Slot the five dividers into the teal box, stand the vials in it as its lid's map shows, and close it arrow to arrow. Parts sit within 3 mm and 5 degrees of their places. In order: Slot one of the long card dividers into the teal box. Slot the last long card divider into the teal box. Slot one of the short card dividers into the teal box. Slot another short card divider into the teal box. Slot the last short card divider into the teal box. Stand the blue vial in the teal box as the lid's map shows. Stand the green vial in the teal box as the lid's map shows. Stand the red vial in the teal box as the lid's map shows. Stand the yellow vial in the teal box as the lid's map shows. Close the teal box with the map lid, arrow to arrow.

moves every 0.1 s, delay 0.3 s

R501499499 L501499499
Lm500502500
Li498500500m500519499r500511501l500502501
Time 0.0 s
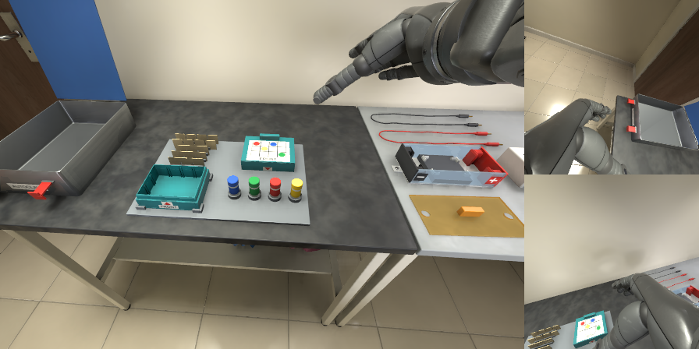C546 R528532327446567550558487580096t515488623i521606624m504606625r487607622l472604602e611534276 L398540291506561579590462522096t515512623i521394624m504394625r487393622l472396602e367529208

Li496500500m500544485r500542494l502524507
Li495500500m502554462r502563467l506554496
Lm502540457r503549448l507560468
Li498500500m502516470l505537455
Ll501510466
Lm500501494l500500486
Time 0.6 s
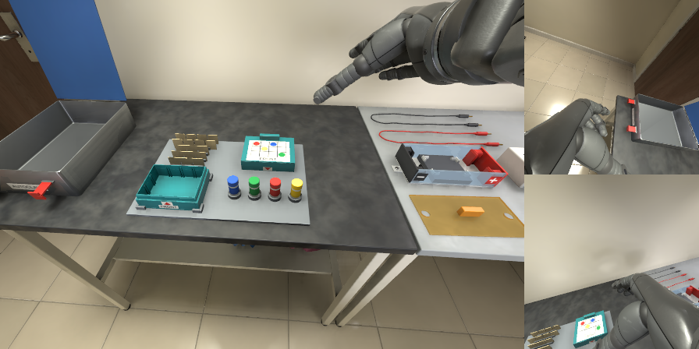C546 R528532326446567550558487580096t515488623i521606624m504606625r487607622l472604602e611534276 L398540291506561579590462522073t515512623i516395624m505453590r489458589l477452596e367529208

Li500501500m500500496r500500495l500499494
R504499500 L503499503t500494501i500506501m500500497e504491498
R510499500 L506499509t500489501i500511501e509477495
R521499499 L510498516t500488501i500514501e514466498
R532500499 L513498521t500487500i500514500
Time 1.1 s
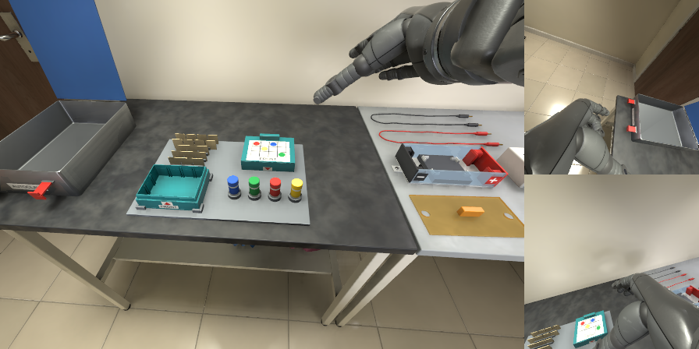C546 R528532327446567550558487580096t515488623i521606624m504606625r487607622l472604602e612534276 L398540292506561579590462522069t515511623i515397624m506456575r490460567l479461560e368528208

R540500499 L517499526t500488500i500513500
R543499500 L519499531t500487500i500513500
R543499499 L521498535t500487500i500513500e520464531
R542499499 L522499538t500489500i500512500e522468536
R535499499 L524499541t500491500i500512500e526469540
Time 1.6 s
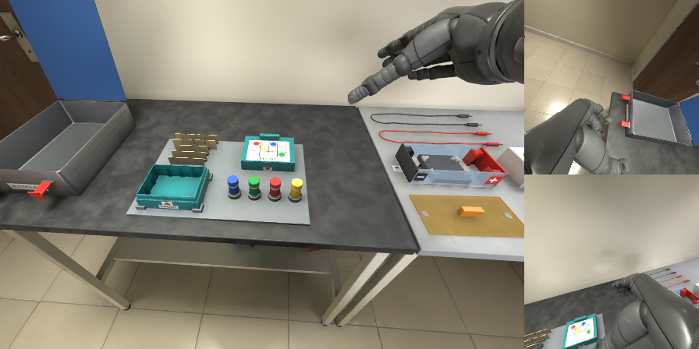C546 R542532326446567550558487580096t515488623i521606624m504606625r487607622l472604602e622539265 L404540303506561579590462523037t515490624i515420625m506456575r490460566l479461560e376510213

R525500500 L525500544t500491500i500511500e528473542
R514499500 L520499535t500491500i500505500e520483535
L510500518t500490500i500504500e508495519
Lt500495498i500507498m500500499l500500499
Lt501482494i503522492m500500497r500500498l500500498
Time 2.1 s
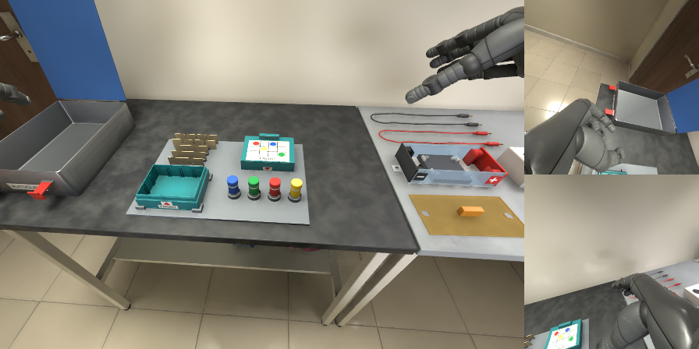C546 R557532326446567550558487580096t515488623i521606624m504606625r487607622l472604602e630544252 L415541322506561579590463523013t515475625i516437625m506456574r490460566l479461560e387496231

R499498498 Lt500498500i500500501m500500501r500499500l501500500
Lt501492498i501505498m500500499r500499499l501500499
Lt499506502i498490503m500500501r500500501l500500501
L499498499t500504502
Lm500500501
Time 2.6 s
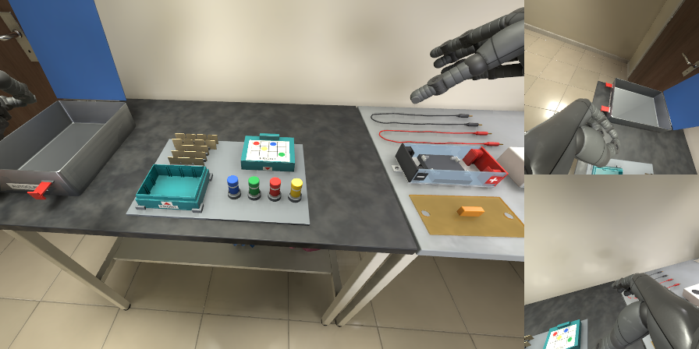C546 R557532326446567550558487580096t515488623i521606624m504606625r487607622l472604602e630544252 L416540324506561579590462522000t516463623i517446624m506456574r490460565l479461559e388496233

hold
hold
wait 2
L500500499500500497500
L499501498501500493500e495504496
L499503498501499489500
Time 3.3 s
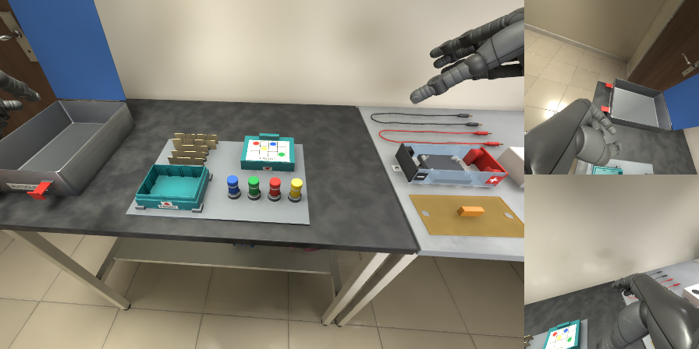C546 R557532326446567550558487580096t515488623i521606624m504606625r487607622l472604602e630544252 L416540324506561579590462522004t515467625i516440625m506456574r490460566l478461560e388496232

L499504498502499484500e489510490
L500505499503499478500e486514487
L502504500504499473500e482519484
L505502500505499469500e480523484
L508500502506499464500e478528484
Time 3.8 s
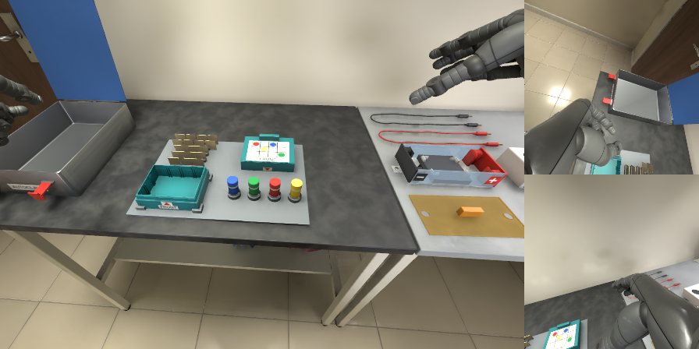C546 R557533326446567550558487580096t515488623i521606624m504606625r487607622l472604602e630544252 L416542324520555581576439522004t515467625i516440625m506456574r490460566l478461560e383500229

L510494504508499459500e477533484
L511487506509498454500e476539486
R500499499 L510479508510498450500e476545488
L508471510512498446500e478550492
L504463512513497442500e480554497
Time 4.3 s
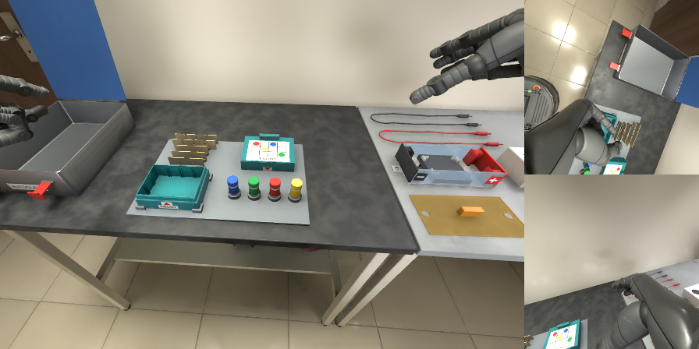C546 R557532326446567550558487580096t515488623i521606624m504606625r487607622l472604602e630544252 L421540326543527586529405515004t515467625i516440625m506456574r490460566l478461560e372514221

L497457514512496439500e483556503
L489455517510496437500e486559510
L480457520509496435500e491561519
L473463524506496434500e495561525
L469473529502497434500e502558534
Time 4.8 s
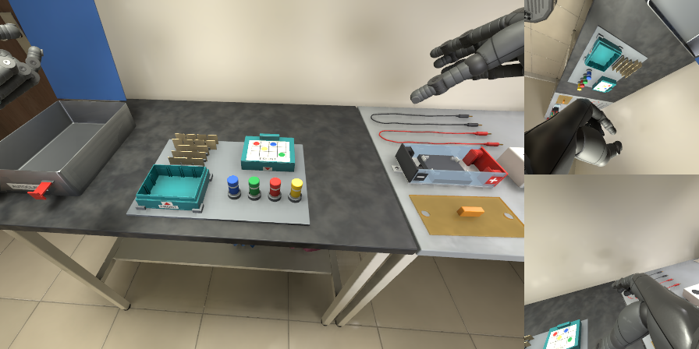C546 R558532326446567550558487580096t515488623i521606624m504606625r487607622l472604602e630544252 L421520332534467588436424496004t515467625i516440625m506456574r490460566l478461560e363540221

L471484536497498434500
L477499543491499436500
L491513549486501440500e519542553
L507526554480504444500e525533557
L526538558474506448500e531526560
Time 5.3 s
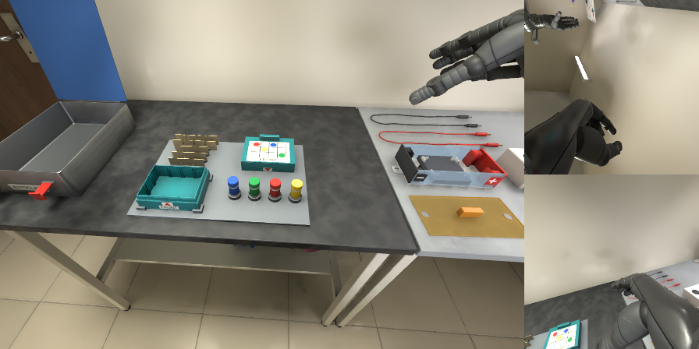C546 R558533327446567550558487580096t515488623i521606624m504606625r487607622l472604602e630544252 L405509348481460590403524490004t515467625i516440625m506456574r490460566l478461560e365567238

L543546559469507453500
L556555559463506459500
L562563555459504465500
L562569548456502471500e543488554
L555569538457498477500e541482546
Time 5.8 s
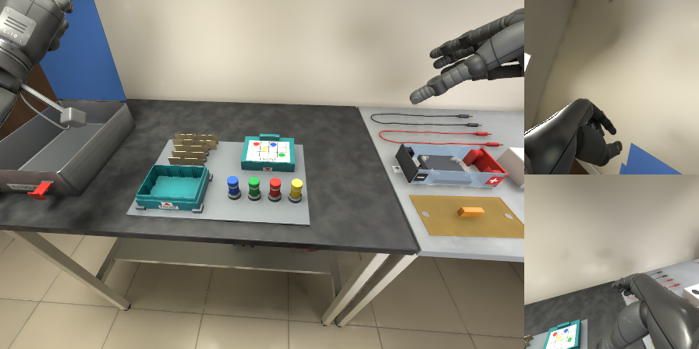C546 R557532326446567550558487580096t515488623i521606624m504606625r487607622l472604602e630544252 L418531377480526595451581468004t515467625i516440625m506456574r490460566l478461560e380577266

L540560526461495484500e536477537
L530551516465493489500e533477530
L521543509468491492500e530477525
L517534503472490495500e528478521
L513527499476490497500e526479518
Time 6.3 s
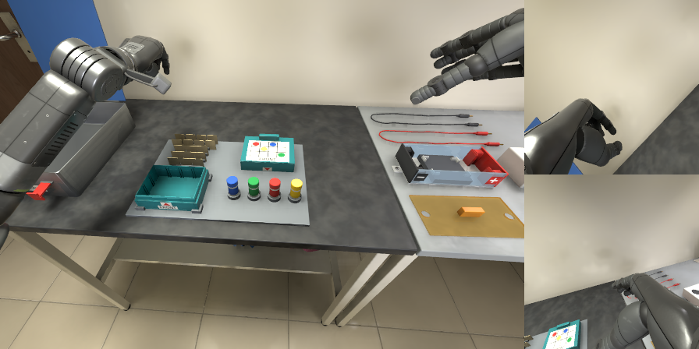C546 R557532326446567550558487580096t515488623i521606624m504606625r487607622l472604602e630544251 L443564393497584554480553418004t515467625i516440625m506456574r490460566l478461560e399569287

L511520496479491498500e524480514
L508514494482492499500e522482511
L506509493485492499500e519484509
L505506493488493500500e517486507
L503504494490494500500e514488506
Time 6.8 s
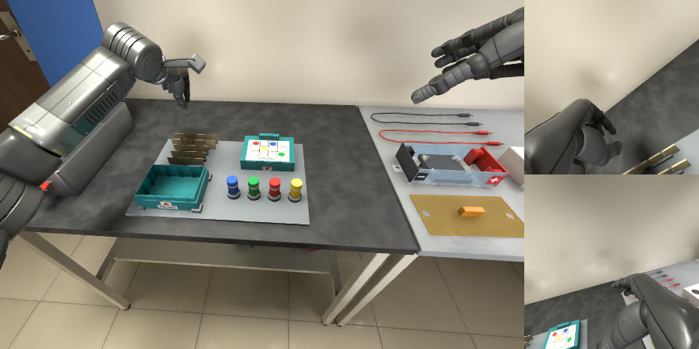C546 R557532326446567550558487580096t515488623i521606624m504606625r487607622l472604602e630544251 L450578391497599516496516401004t515467625i516440625m506456574r490460566l478461560e411559294

L502501495493496500500e511491504
L500501496495497500500e508495503
L500499497e505497502
L500499498
hold
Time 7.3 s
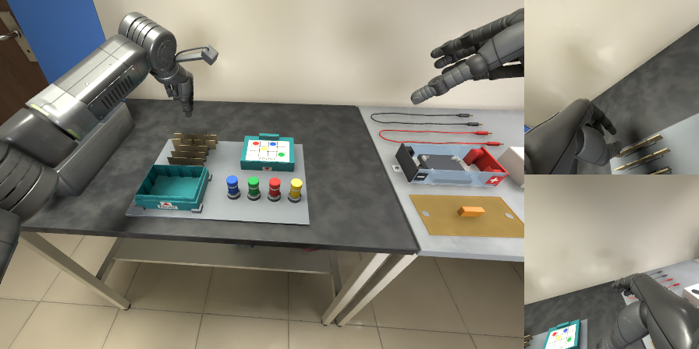C546 R557532326446567550558487580096t515488623i521606624m504606625r487607622l472604602e630544251 L452581388496600500505501400004t515467625i516440625m506456574r490460566l478461560e417554297

hold
L499504499
L499511499
L498521499
L498528499
L499526499
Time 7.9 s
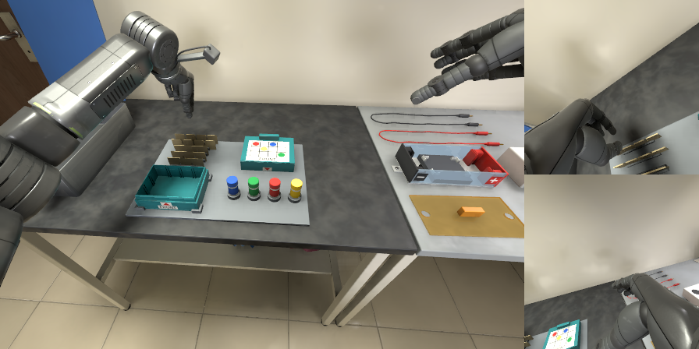C546 R557532326446567550558487580096t515488623i521606624m504606625r487607622l472604602e630544251 L452582388496600500506500400004t515467625i516440625m506456574r490460566l478461560e417555297

L500518499
L499508499
hold
L499499499
hold
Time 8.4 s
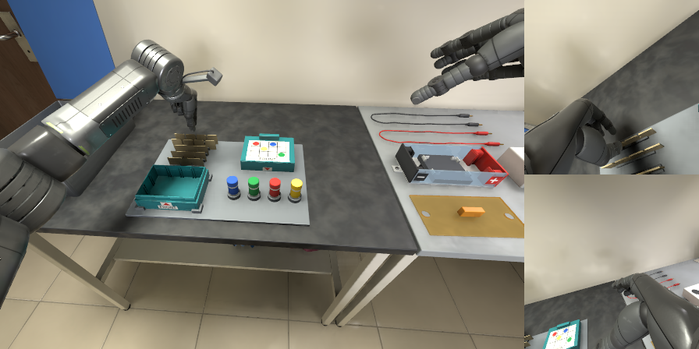C546 R557532326446567550558487580096t515488623i521606624m504606625r487607622l472604602e630544251 L452593388496600500506500400004t515467625i516440625m506456574r490460566l478461560e415560296

hold
L499502499
L500507499
L499512499
L500514499
L499513499
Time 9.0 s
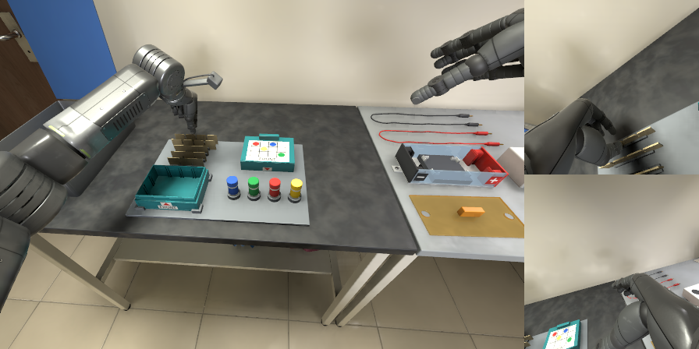C546 R557532326446567550558487580096t515488623i521606624m504606625r487607622l472604602e630544251 L452595388496600500506500400004t515467625i516440625m506456574r490460566l478461560e415561296

L499511498
hold
L500501499
hold
L500499499
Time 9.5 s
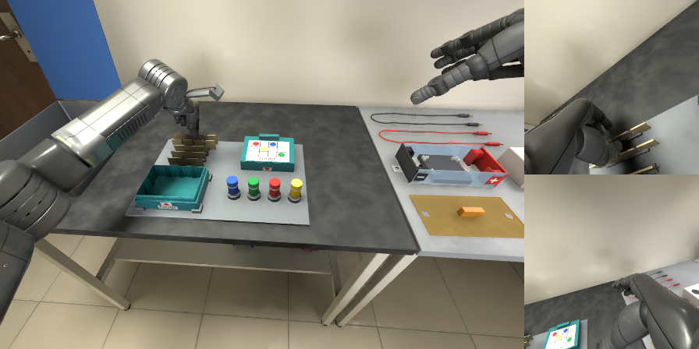C546 R557532326446567550558487580096t515488623i521606624m504606625r487607622l472604602e630544251 L452601388496600500506500400004t515467625i516440625m506456574r490460566l478461560e415564296

hold
Lt500494500i501504500
hold
Lt499494500i500505500
Lt499495500i500504500
Lt500495500i501505500
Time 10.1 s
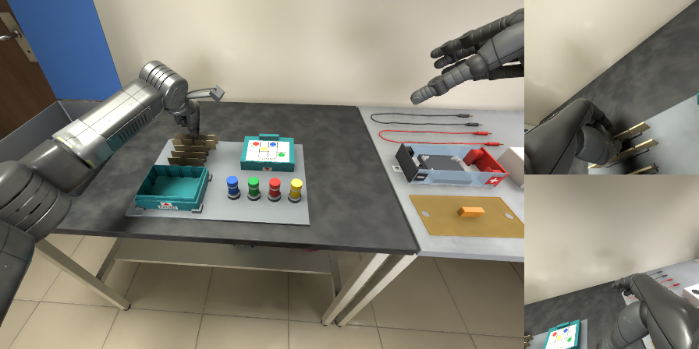C546 R557532326446567550558487580096t515488623i521606624m504606625r487607622l472604602e630544251 L452601388496600500506500400000t515463625i516442625m506456574r490460566l478461560e415564296

Lt500498500
L499496499t501494498i501504498m500500499r500500499l500500499
L499491499t501490496i501508496m500500497r500500497l501500497
L499482499
L500472499i501509497m500500497r500500497l501499497e502483503
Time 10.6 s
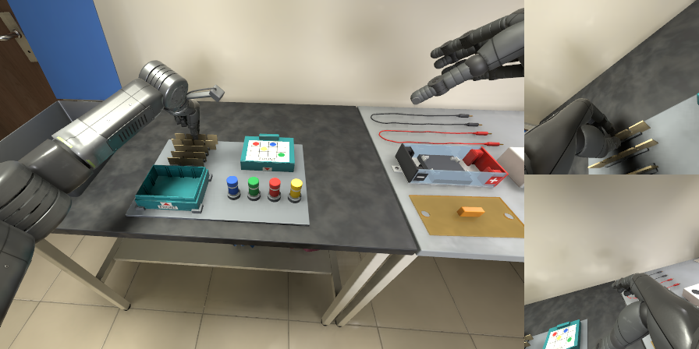C546 R557532326446567550558487580096t515488623i521606624m504606625r487607622l472604602e630544251 L452600388496600500506500400000t515460625i517446626m506456574r490460566l478461559e415564296

L500470499m500500497r500500497l501499497
L499475499m500500497r500500497
L499485499m500500497r500500497l500500498
hold
Lm500500497r500499497l500500498
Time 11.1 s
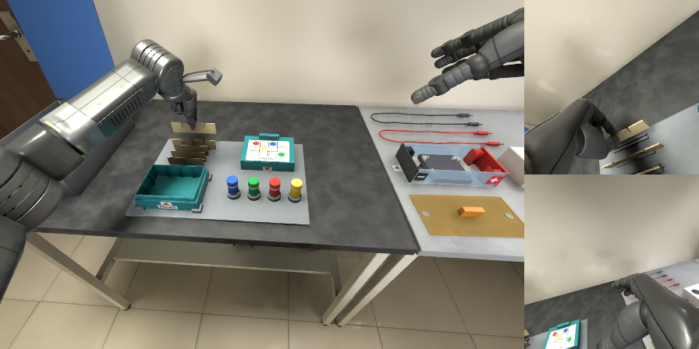C546 R557532326446567550558487580096t515488623i521606624m504606625r487607622l472604602e630544251 L452590388496600500506500400000t515459624i516446625m506456569r491460561l479460555e415558296

hold
Lm500500497l500499498
L500498498m500500497r499499499
L499497494
L498496487501500500500
L497497473502500501500m500499499r500499499l500499500
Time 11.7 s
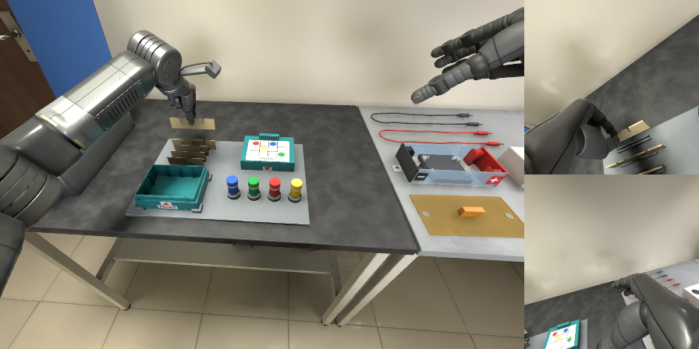C546 R557532326446567550558487580096t515488623i521606624m504606625r487607622l472604602e630544251 L452588388496600500506500400000t515459624i516446625m506456564r490459557l479459551e416557296

L496497460502500501500
L496498450502500501500
L496498446503500501500e463506477
L497500443503500501500e465504476
L496499443502500501500
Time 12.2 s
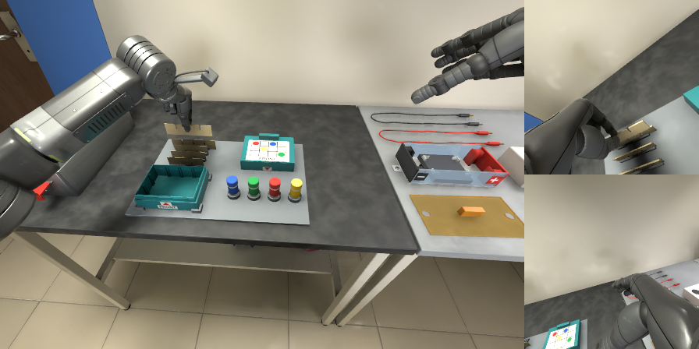C546 R557532326446567550558487580096t515488623i521606624m504606625r487607622l472604602e630544251 L451587374495600503506503400000t515459624i516447625m506455562r490458556l478458551e404560291

L497501446502500501500
L497501453502500501500
L498503465
L498503478
L499502490
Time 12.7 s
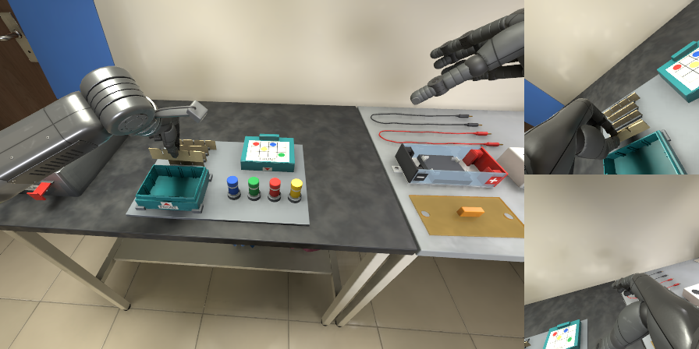C546 R558532326446567550558487580096t515488623i521606624m504606625r487607622l472604602e630544252 L450587349493599509506509401000t515459624i516447625m506455562r490458556l478458551e389563280

L499501496500500500500
hold
L500499499
hold
hold
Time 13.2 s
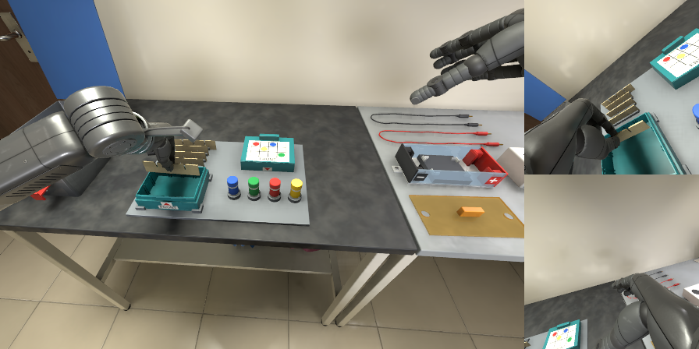C546 R557532326446567550558487580096t515488623i521606624m504606625r487607622l472604602e630544252 L449589343493599509506509401000t515459624i516447625m506455562r490458556l478458551e386563277

L500500499
L500502499500500501500
L501503499
L501503500
L501501500
L501501499500500499500
L500502499500500497500
